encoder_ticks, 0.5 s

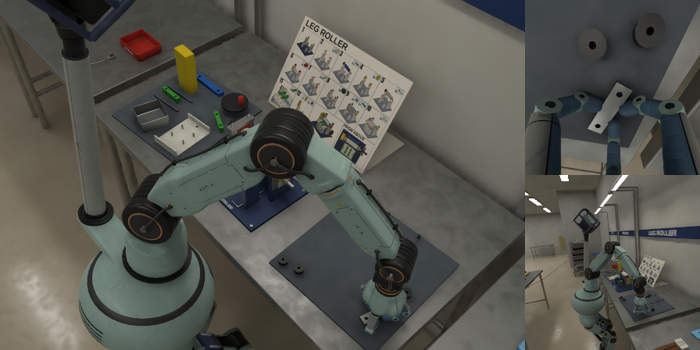R joints 57 36 98 11 41 38, 262 -443 869, 0 0 -100, -23 -97 0, 23, tips 0 -24 132, 14 10 130, -14 10 130. Torso joints 257. Base. Camera -339 -729 2076, 43 50 -75, 76 -65 0
2697,2462,3164,2174,2516,2483,23,0,-24,132,14,10,130,-14,10,130,257,0,0,2048

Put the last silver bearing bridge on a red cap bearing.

2634,2346,3259,2163,2526,2529,8,0,-16,129,11,4,127,-10,4,127,257,0,0,2048
